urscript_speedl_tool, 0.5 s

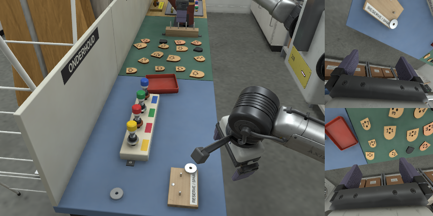R 86 366 1125, 0 100 0, 10 0 99, 94. L 163 453 417, -1 95 31, -29 -30 91, 94. Camera 608, 1 61 79, 100 -1 0

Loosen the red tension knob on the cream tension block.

speedl(in_tool([0.000, 0.000, 0.000, 0.00, 0.00, 0.00]), a=5) # right
rq_move(0) # right
speedl(in_tool([0.014, 0.121, 0.079, -0.04, -0.13, 0.18]), a=5) # left
rq_move(0) # left
